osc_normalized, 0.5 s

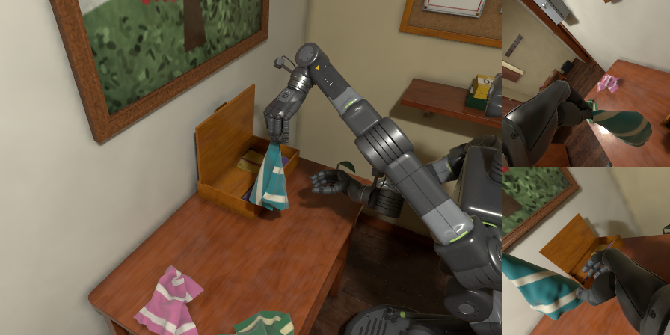R 463 49 243, 88 41 -24, 42 -91 0, 33, tips 15 23 124, 21 71 126, 4 71 126, -12 71 121, -28 73 109. L 572 125 426, -3 11 -99, -34 -94 -9, 0, tips 13 -43 125, 19 -51 126, 4 -47 126, -12 -47 122, -28 -49 109. Camera 237 894 982, 37 -69 -62, -88 -47 0

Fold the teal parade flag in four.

[-0.028, 0.044, -0.003, 0.000, 0.001, -0.065, 0.31, 0.000, 0.000, 0.000, 0.000, 0.000, 0.000, 0.000, 0.000, 0.000, 0.000, 0.000, 0.000, 0.000, 0.000, 0.000, -0.013, 0.024, -0.016, -0.027, -0.084, 0.320, 1.00, 0.000, 0.000, 0.000, 0.000, 0.000, 0.000, 0.000, 0.000, 0.000, 0.000, 0.000, 0.000, 0.000, 0.000, 0.000]
